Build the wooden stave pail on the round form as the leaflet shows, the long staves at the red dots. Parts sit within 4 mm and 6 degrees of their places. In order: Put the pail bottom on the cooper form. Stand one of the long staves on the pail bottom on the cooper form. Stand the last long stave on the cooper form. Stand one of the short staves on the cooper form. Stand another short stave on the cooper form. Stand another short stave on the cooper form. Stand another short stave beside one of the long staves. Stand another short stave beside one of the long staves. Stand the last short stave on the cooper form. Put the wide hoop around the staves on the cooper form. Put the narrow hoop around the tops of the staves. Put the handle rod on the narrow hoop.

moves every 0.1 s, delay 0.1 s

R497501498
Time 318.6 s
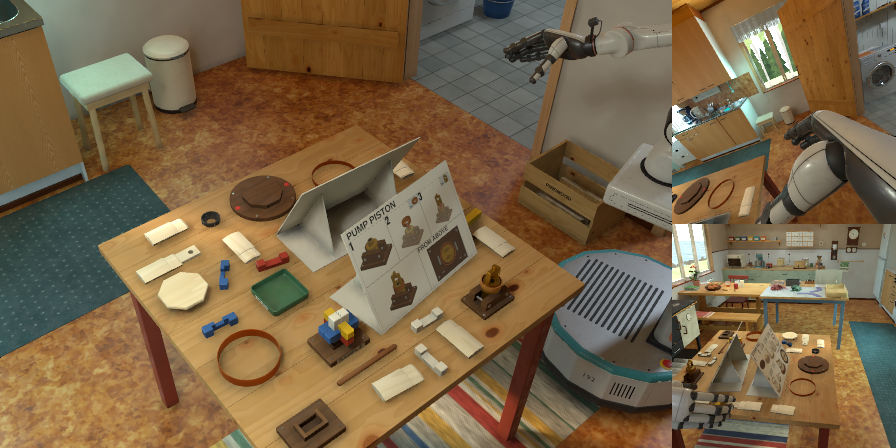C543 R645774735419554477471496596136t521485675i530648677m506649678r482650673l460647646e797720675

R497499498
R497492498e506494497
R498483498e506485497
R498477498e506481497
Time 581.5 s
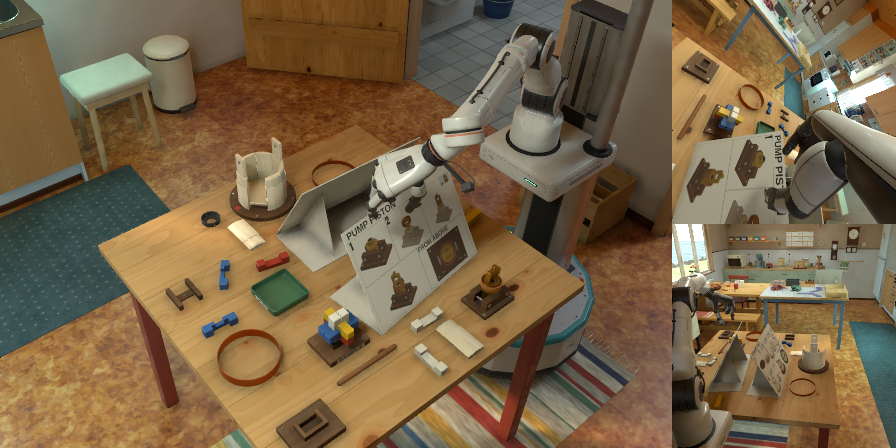C543 R538785573492595531403501474043t521522677i521611678m509562605r486557594l470555585e626718658

R537545454505489504500
R538549458504490503500
R539550463504490502500
R539551467503490502500
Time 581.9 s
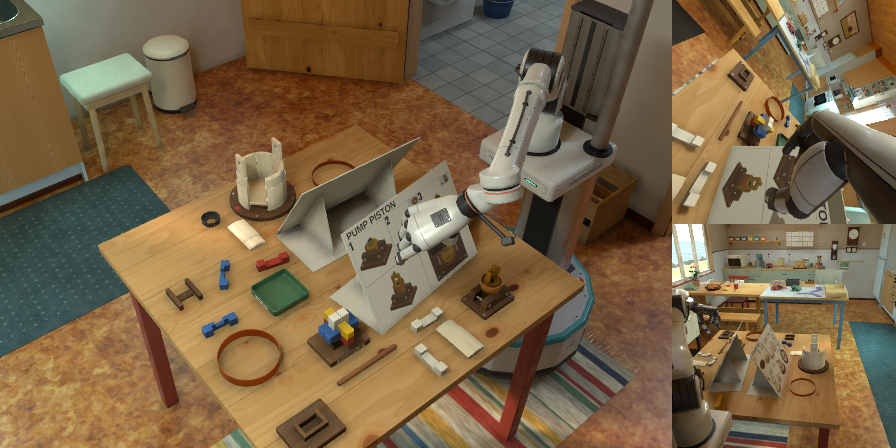C543 R553804553481591537409498459043t521522677i521611678m509562605r486557594l470555585e631728645

R540553470503491502500
R541554474503491501500
R542556477503491501500
R538554483502492501500
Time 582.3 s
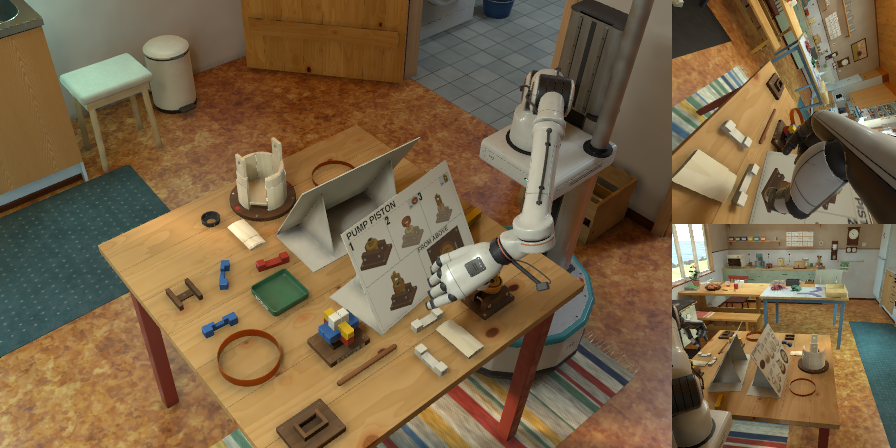C543 R571827540474588539415499447043t521522677i521611678m509562605r486557594l470555585e637739634

R535552487502494500500
R526543491501496500500
R517534495500497500500
R509523499499498499500
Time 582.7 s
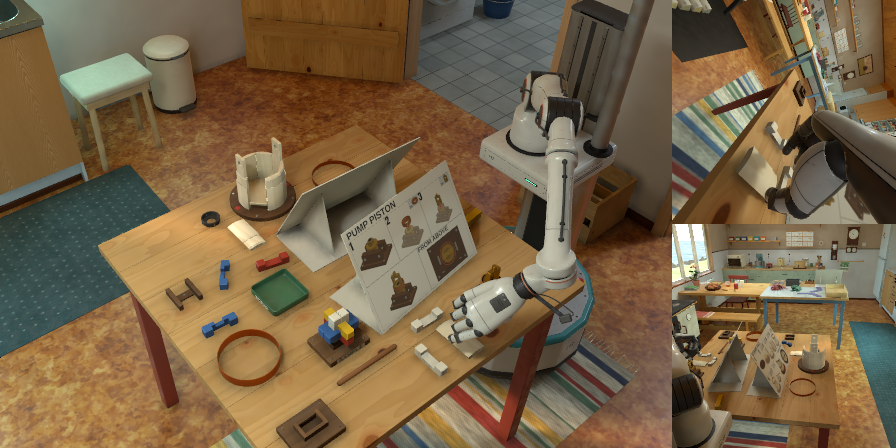C543 R584847534469586540420499440043t521522677i521611678m509562605r486557594l470555585e644751627

R504513501499499499500
R501505501
hold
hold
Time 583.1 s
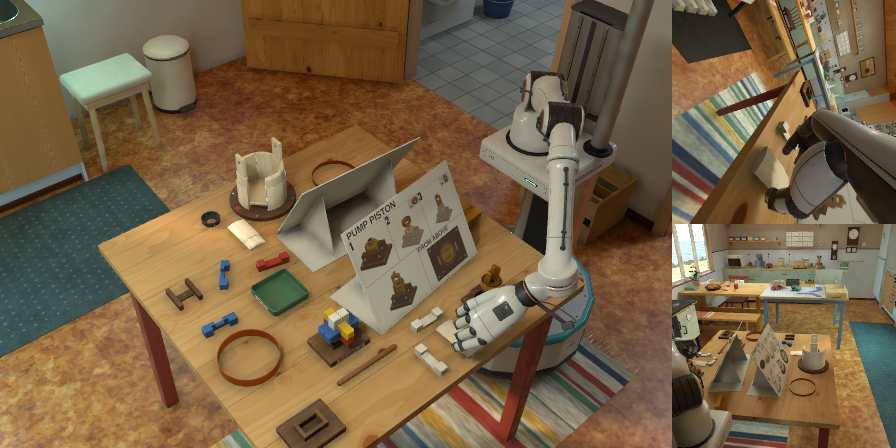C543 R586852533469586540421500439043t521522677i521611678m509562605r486557594l470555585e644754626

hold
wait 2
R499500503
R498500503
R499500502
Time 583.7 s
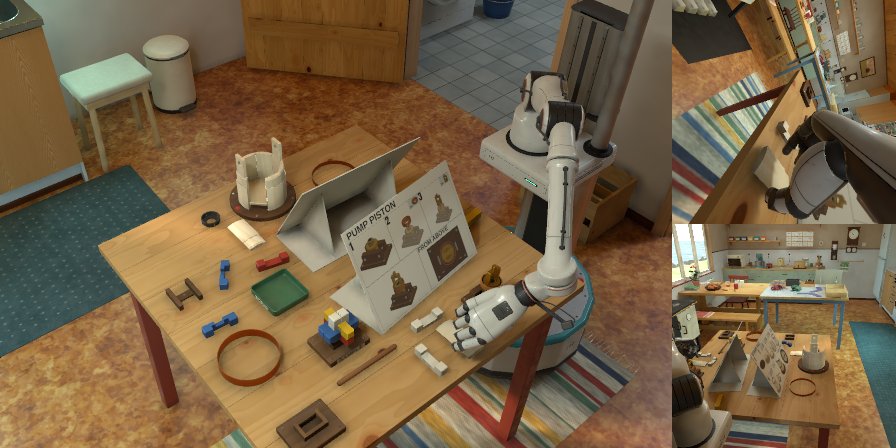C543 R585852534469587540421500439043t521522677i521611678m509562605r486557594l470555585e644753626

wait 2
R500501501
R500503501
R499505502500499500500
R499506501
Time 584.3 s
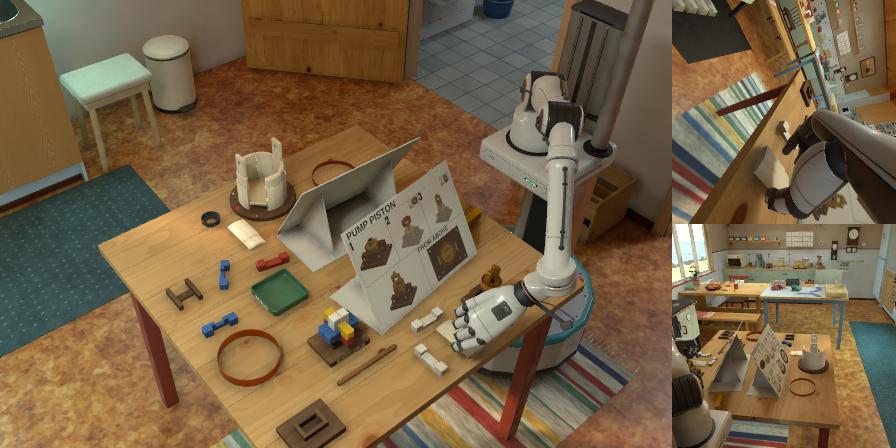C543 R585853534469587540421500439043t521522677i521611678m509562605r486557594l470555585e644754626

R499505501500499500500
R500506501
R500505501
R500505501
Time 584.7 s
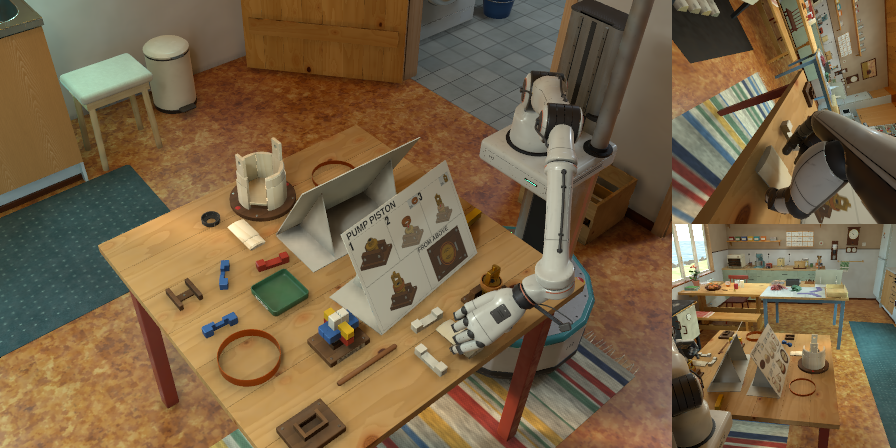C543 R585855534469586539422500438043t521522677i521611678m509562605r486557594l470555585e644755625

R500505501
R500505502
R500505502
R500506502
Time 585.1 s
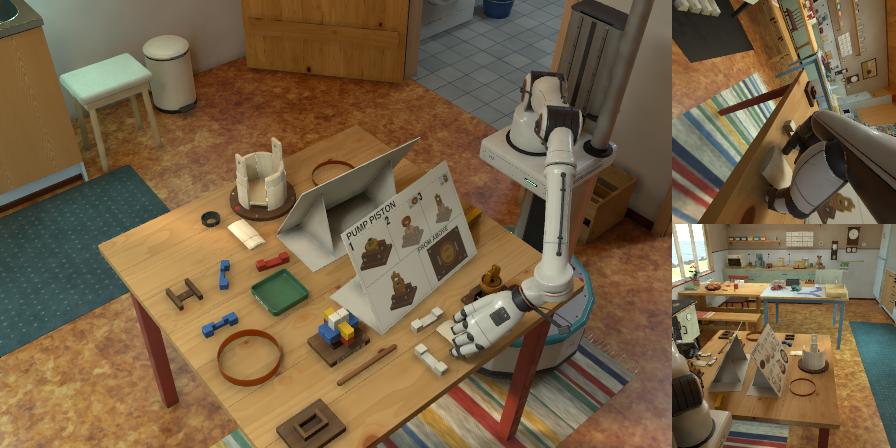C543 R585857534469586539422500438043t521522677i521611678m509562605r486557594l470555585e644756625

R500500502
hold
hold
Rt501500500
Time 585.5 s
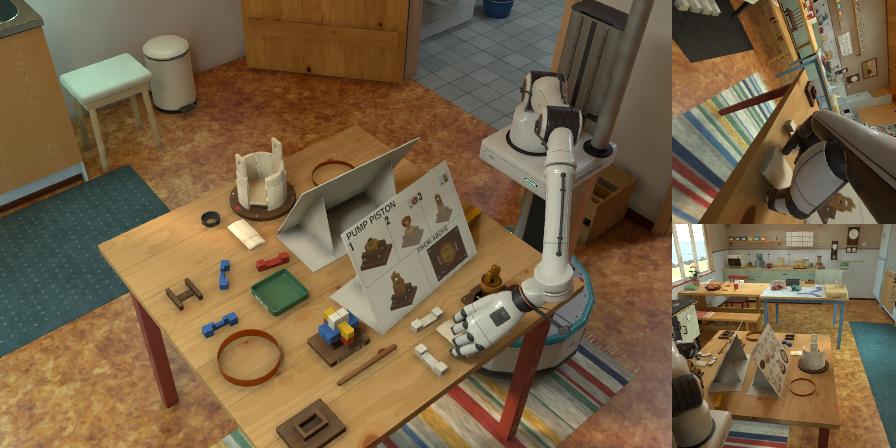C543 R585857534469586540422500438043t521522677i521611678m509562605r486557594l470555585e644756625

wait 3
Rt500504500i500497500
R500499501t500509500i500492500
Rt500513500i500488500
Rt500501500i500499500
Rt501503499i501497499m500500498r500500498l500501498
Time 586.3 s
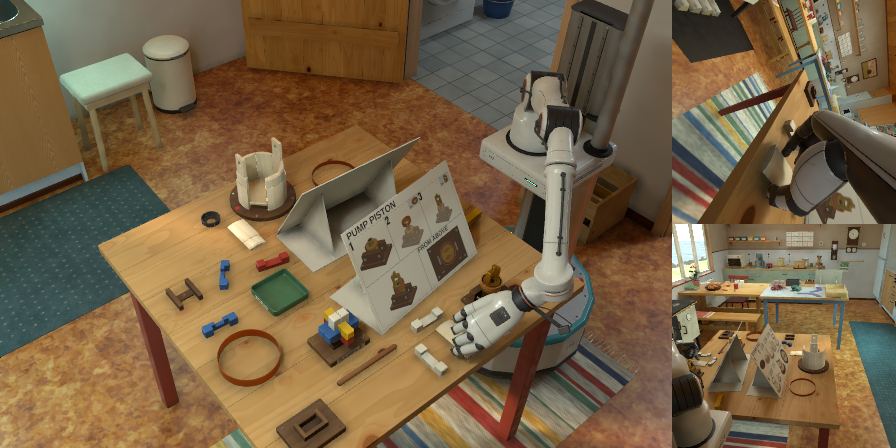C543 R585857534469586539422500438033t521529677i521605678m509562605r486557594l470555585e644756625

Rt501504499i501495499m500499495r500500496l501500496
Rt501506499i501494499r500500496l501500496
Rm500500495r500500496l501501496
Rm500500495r500500496l501501496
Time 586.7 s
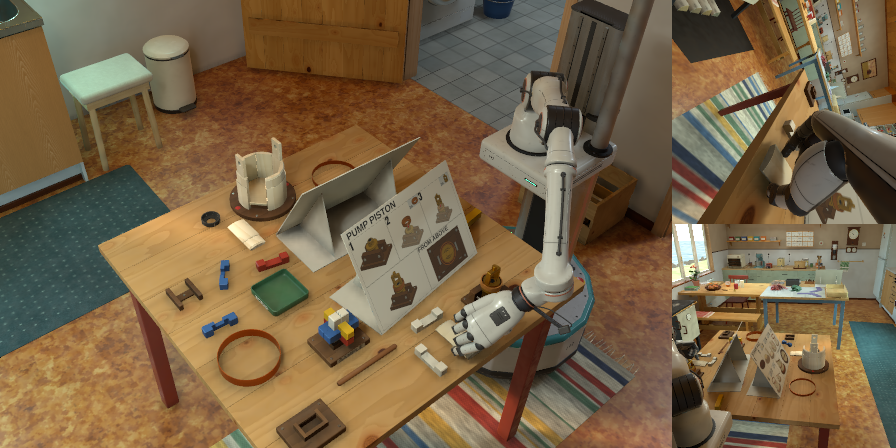C543 R585857534469586539422500438032t521529676i522604678m509561601r486557590l470555581e644756625

Ri500495500r500500496
Rm500500496r500501496l500501497
R500501502500499500500m500501496r500501496l500501497
R502501502500496500500
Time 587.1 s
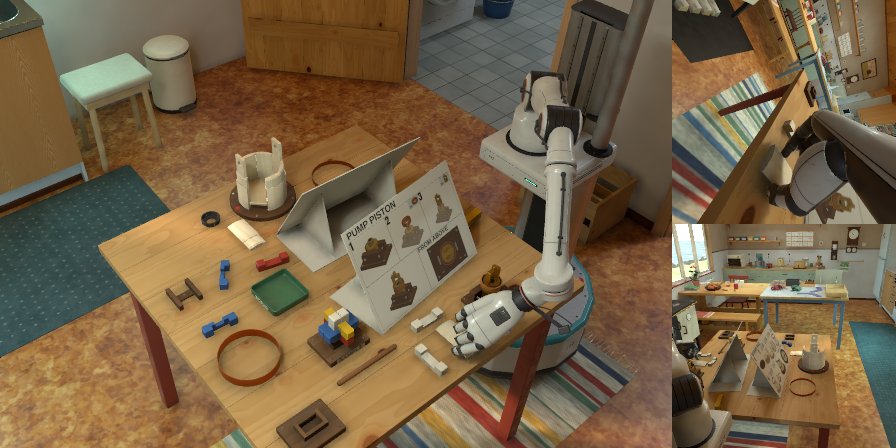C543 R585857534468586539422500438032t521529676i521604678m509561595r486558585l470557577e644756625

R504501502499491500500t501506499i501494499m500501497r499501497l500501498
R507500502499484499500
R509500503500478499500
R509501504499475500500t500506500r500502499
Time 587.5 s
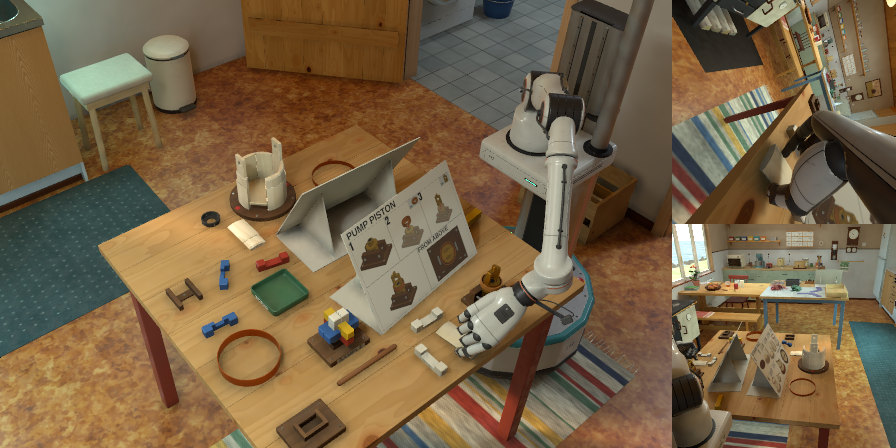C543 R587857533462586533435500424032t522530676i521604678m509563591r486558582l470558574e644749628

R510501504499473499500
R509500505500473499500
R507501505500476499500
R506501505499482498500
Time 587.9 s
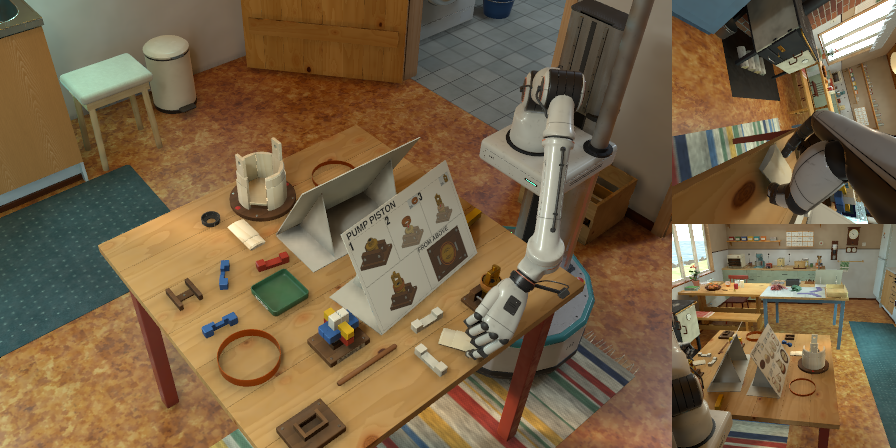C543 R590857534451586516470500405032t521530677i521604678m509563591r486560582l470558574e643736635

R504501504499489498500
R502502503500495499500
hold
hold
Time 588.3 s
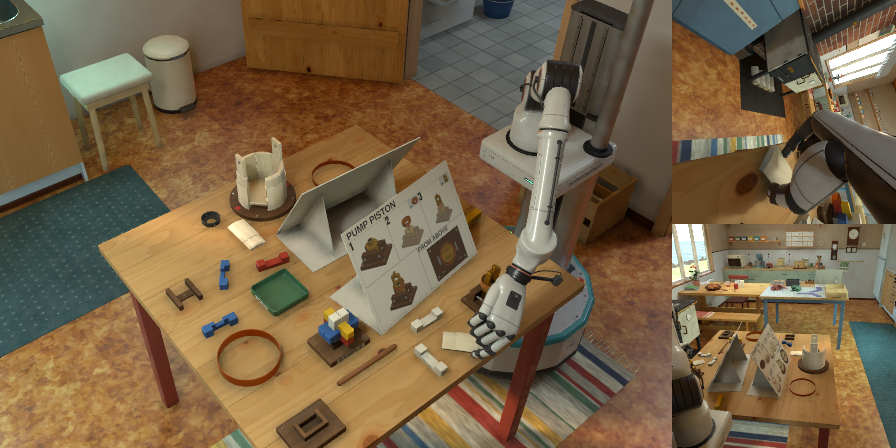C543 R591857534450586508484500401032t521530677i521604678m509563591r486560582l470558574e641732638

R500500501500500500500
hold
hold
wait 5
Rt501504499i500496499
